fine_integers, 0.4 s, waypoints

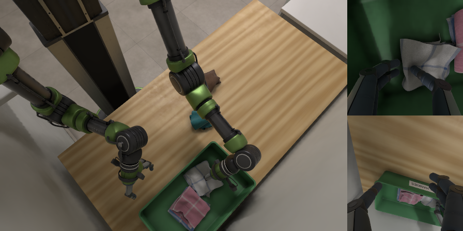R 467 -129 915, 27 -1 -96, -46 87 -14, 100, tips 0 -58 146, 12 58 146, -12 58 146. L 617 132 819, -1 -3 -100, -17 -98 3, 21, tips 0 20 145, 12 -19 146, -12 -19 146. Base. Camera 561 -53 1750, -26 20 -94, 60 80 1
46737,-12864,91455,-7185,27805,-1101,9971,0,-5846,14584,1151,5827,14643,-1152,5842,14630,61687,13179,81869,30993,-2659,-63,2125,0,1962,14527,1152,-1886,14613,-1151,-1860,14638,0,0,0

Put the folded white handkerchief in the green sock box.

46736,-12884,91447,-7193,27798,-1157,9991,0,-5871,14580,1151,5792,14648,-1152,5887,14668,61724,13132,80536,31049,-2863,30,2346,0,2078,14568,1151,-1988,14639,-1151,-1978,14664,-15,57,5
